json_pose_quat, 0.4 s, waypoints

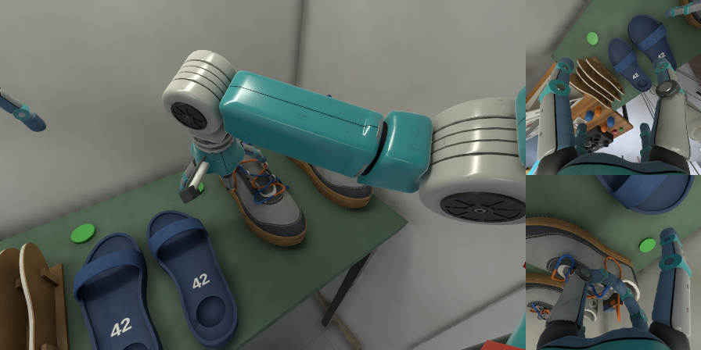R 463 -189 129, 30 -18 -94, 93 -16 32, 0, tips 0 -4 113, 80 0 120, 0 7 114, -81 0 120. L 480 88 312, 0 0 -100, 0 -100 0, 126, tips 0 73 123, 73 0 123, 0 -73 123, -73 0 123. Base. Head -36 44. Camera 142 -48 463, 58 -42 -70, -59 -81 0
{"right": {"position": [0.463, -0.189, 0.129], "rotation": [0.166, 0.759, 0.627, 0.058], "gripper": 0.000, "thumb": [0.000, -0.004, 0.113], "index": [0.080, 0.000, 0.120], "middle": [0.000, 0.007, 0.114], "ring": [-0.081, 0.000, 0.120]}, "left": {"position": [0.480, 0.088, 0.312], "rotation": [0.000, 1.000, 0.000, -0.001], "gripper": 0.126, "thumb": [0.000, 0.073, 0.123], "index": [0.073, 0.000, 0.123], "middle": [0.000, -0.073, 0.123], "ring": [-0.073, 0.000, 0.123]}, "base": [0.000, 0.000, 0.000], "head": [-0.629, 0.775]}

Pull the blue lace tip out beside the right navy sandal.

{"right": {"position": [0.462, -0.192, 0.173], "rotation": [0.096, 0.740, 0.653, 0.131], "thumb": [0.000, 0.003, 0.108], "middle": [0.000, -0.003, 0.107], "ring": [-0.080, 0.000, 0.120]}}
